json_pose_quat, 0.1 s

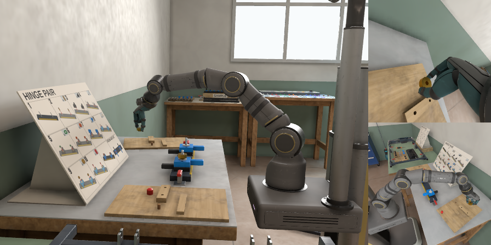R 617 -239 65, 0 0 -100, 68 -73 0, 12, tips 13 21 104, 13 54 105, 5 37 57. Base. Camera 336 1143 327, 7 -98 -17, -100 -7 2
{"arm": {"position": [0.617, -0.239, 0.065], "rotation": [0.001, 0.930, 0.368, 0.002], "gripper": 0.012, "thumb": [0.013, 0.021, 0.104], "index": [0.013, 0.054, 0.105], "middle": [0.005, 0.037, 0.057]}, "base": [0.000, 0.000, 0.000]}

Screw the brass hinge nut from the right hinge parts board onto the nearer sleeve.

{"arm": {"position": [0.564, -0.185, 0.089], "rotation": [0.001, 0.915, 0.405, 0.002], "gripper": 0.000, "thumb": [0.014, 0.031, 0.102], "index": [0.015, 0.043, 0.102], "middle": [0.005, 0.037, 0.056]}}
